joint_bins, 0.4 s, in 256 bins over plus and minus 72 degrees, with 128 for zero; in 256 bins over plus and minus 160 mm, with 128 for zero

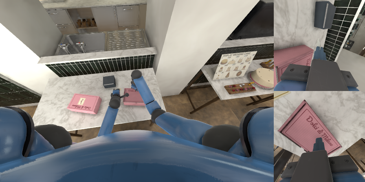R joints -27 23 84 -1 -104 -32, 529 3 135, 5 0 -100, 85 -52 5, 0. L joints -14 -15 113 -22 -45 117, 517 172 144, 83 8 -56, 55 5 83, 0. Torso joints 757. Base. Head 0 60. Camera 97 0 866, 50 0 -87, 0 -100 0

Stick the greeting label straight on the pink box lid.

128 128 128 128 128 128 1 94 128 127 102 116 161 0 128 128 128 128 128 128
